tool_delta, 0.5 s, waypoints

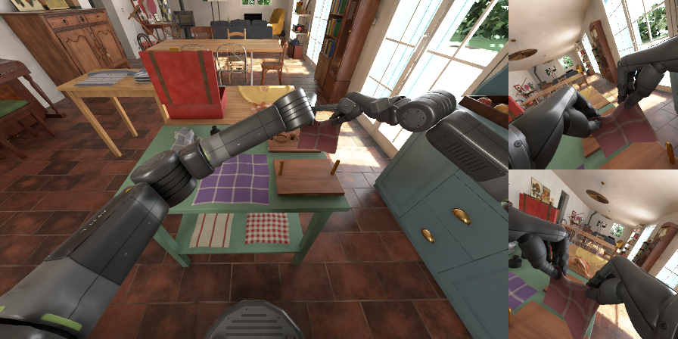R 263 280 505, -37 84 40, -13 -47 87, 0, tips 15 36 126, 22 51 126, 4 51 127, -12 47 122, -28 49 110. L 183 280 504, 37 84 40, -14 48 -87, 0, tips 15 -36 125, 22 -50 125, 4 -49 127, -12 -47 122, -28 -49 110. Base. Head 0 40. Camera 528, 0 71 70, 100 0 0

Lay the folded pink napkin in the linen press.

R480467599501500498500t502526491i498490496m501491495r500500500l500500500 L453537589499499498500t502478492i498513495m500507496l500500500 B500500500
